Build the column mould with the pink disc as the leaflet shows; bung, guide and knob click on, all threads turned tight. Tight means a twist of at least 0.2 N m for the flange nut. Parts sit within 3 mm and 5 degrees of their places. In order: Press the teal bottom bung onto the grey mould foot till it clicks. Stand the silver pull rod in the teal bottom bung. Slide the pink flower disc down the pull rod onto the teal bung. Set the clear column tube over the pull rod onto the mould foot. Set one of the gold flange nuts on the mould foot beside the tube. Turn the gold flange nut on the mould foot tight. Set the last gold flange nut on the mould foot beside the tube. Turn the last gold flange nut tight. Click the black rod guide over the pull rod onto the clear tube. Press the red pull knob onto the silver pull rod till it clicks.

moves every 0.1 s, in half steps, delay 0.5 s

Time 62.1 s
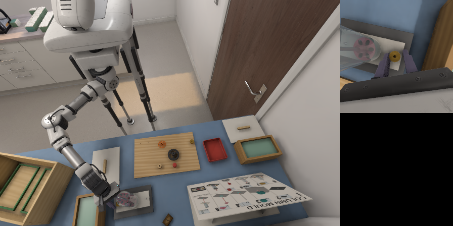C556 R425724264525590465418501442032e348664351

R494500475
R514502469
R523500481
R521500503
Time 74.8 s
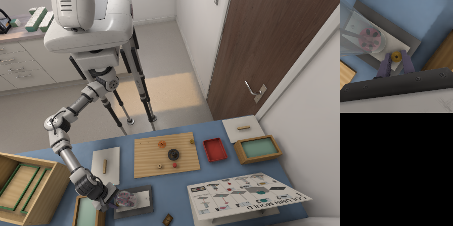C556 R425724265535590475442500418025e348668351

R498500499500518500500
R498500499500524500500
R498500499500528500500
R498500499500532500500
R498500499500532500500
R498500499500528500500
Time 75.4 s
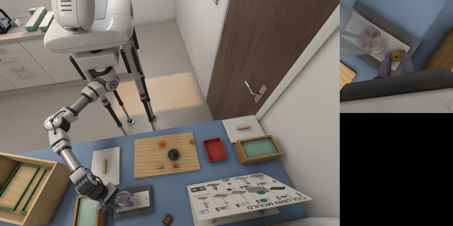C556 R425724265535590474440500420025e348667351

R498500499500522500500
R498500499500516500500
hold
hold
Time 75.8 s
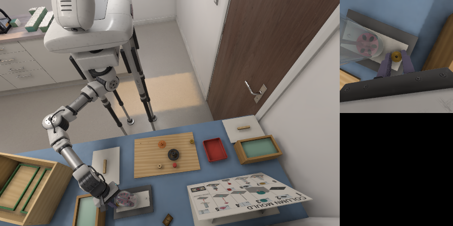C556 R425724265529590468426500432024e347665351

hold
R498500499500502500510
R498500499500502500507
hold
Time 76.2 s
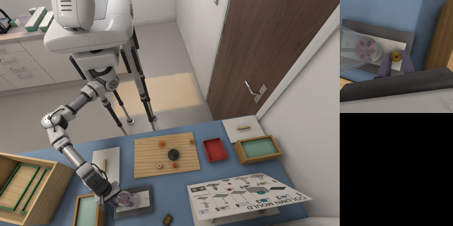C556 R425724265524590464417500444024e348663351

hold
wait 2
R502500501500498500500
R503500499500494500500
R503500499500488500500
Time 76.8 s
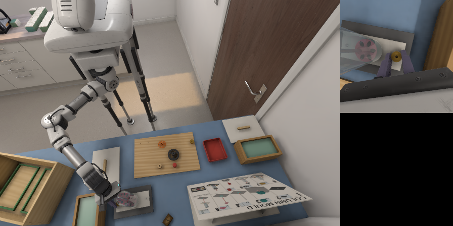C556 R425724265524590464416500445030e348662351

R503500499500482500500
R502500501500476500500
R500502500500470500500
R500502500500468500500
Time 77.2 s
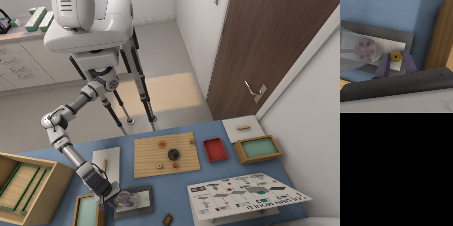C556 R425724265524590464416500445031e348662351

R502500501500470500500
R502500501500476500500
R502500501500484500500
R500500500500490500500
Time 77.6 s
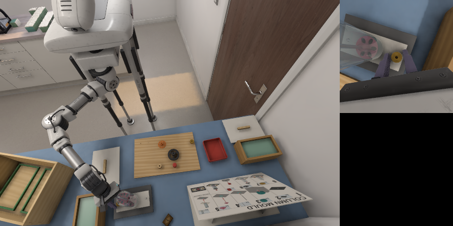C556 R425724265529590468425500434031e347664351

hold
hold
hold
R500500500500500500469
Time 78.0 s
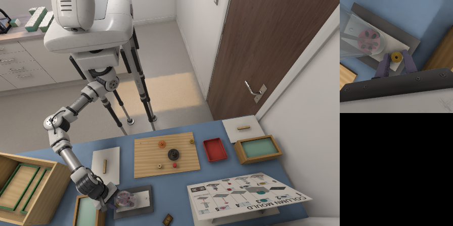C556 R425724265534590474439500421031e348667351

hold
hold
hold
hold
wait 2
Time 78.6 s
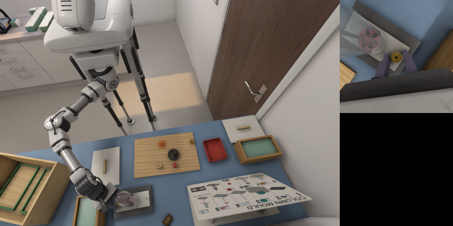C556 R425724265535590475442500419031e348668351

hold
R500500500500502500500
R500500500500504500500
R500500500500508500500
R498500499500510500500
R498500499500512500500
R498500499500512500500
R498500499500512500500
R498500499500512500500
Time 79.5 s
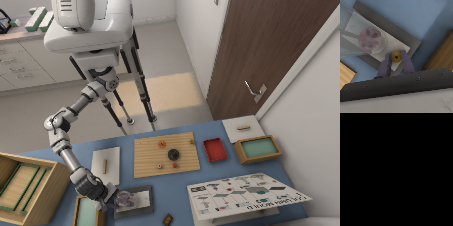C556 R425724265535590475442500419024e348667351

R498500499500512500500
R498500499500512500500
R498500499500512500500
R498500499500512500500
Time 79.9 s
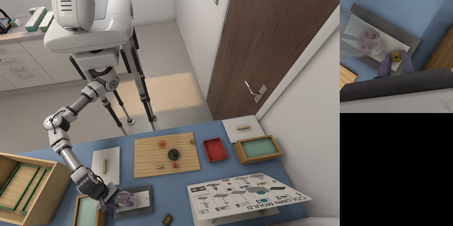C556 R425724265533590473437500423024e348667351

R498500499500510500500
R498500499500508500500
hold
hold
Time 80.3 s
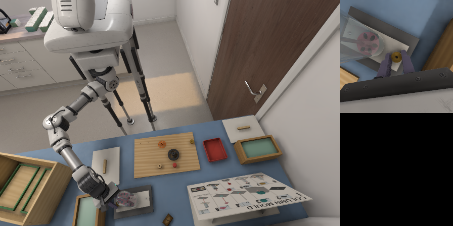C556 R425724265532590471432500427024e347666351

R500500500500504500510
hold
R500500500500502500500
hold
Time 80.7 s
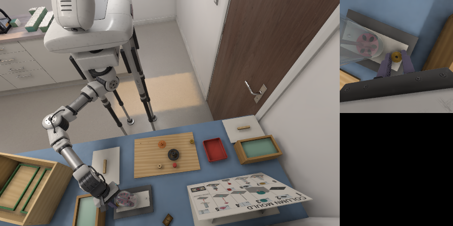C556 R425724265530590469428500430025e347665351

hold
hold
R499490502
R496476502
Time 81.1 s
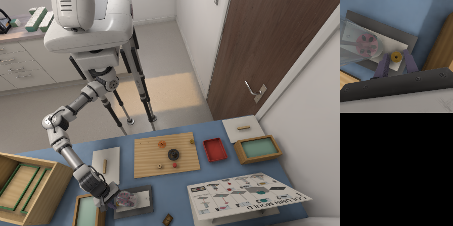C556 R425724265530590469427500431035e347665351

R494452506
R496430507
R499410506
R501396503
R502390504500500500500
R506388506
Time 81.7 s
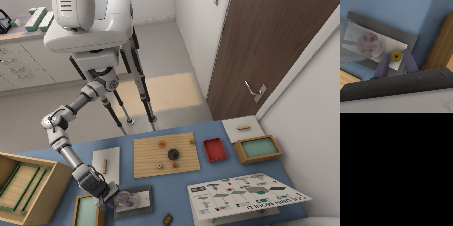C556 R425722265530590469427500432035e347664351

R516396512498498499500
R527410521
R548436538498496496500
R568462554496494495500
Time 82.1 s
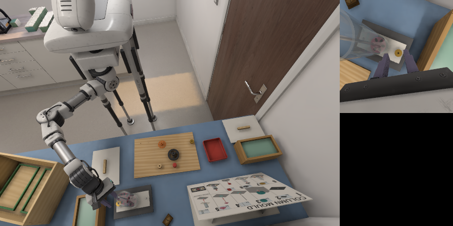C556 R424705267530590468427500432035e346655353

R581484567494494494500
R587496573494494494505
R589508574495492492500
R588520571495492492500
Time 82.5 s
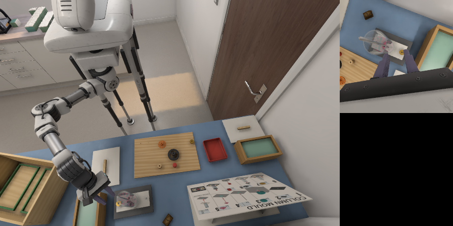C556 R427684269531590468428500431035e348645354

R585530569495492492500
R585536569494494494500
R582540570494494494500e526510480
R584542571495492492500e532512477
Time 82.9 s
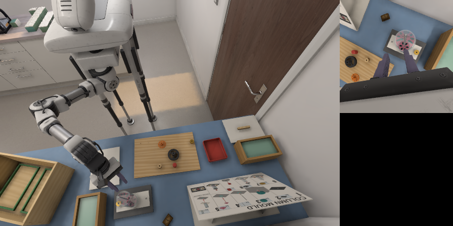C556 R443679282535587466430500428035e349640355

R583542568495492492500e538510476
R583542568495492492500
R584540571495494492500
R582540570497494493500
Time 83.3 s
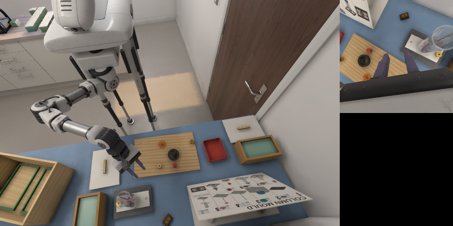C556 R460684296540584464434500425040e353640353

R582540570495492492500
R583540568495492492500
R582542570494494494500
R582540570494494494500
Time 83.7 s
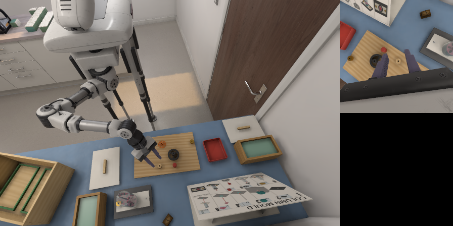C556 R477693310546581463438500422040e361642348

R582540570495492492500
R582540570497492493500e584532485
R580540566497494493500e591530491
R574536563497494493500
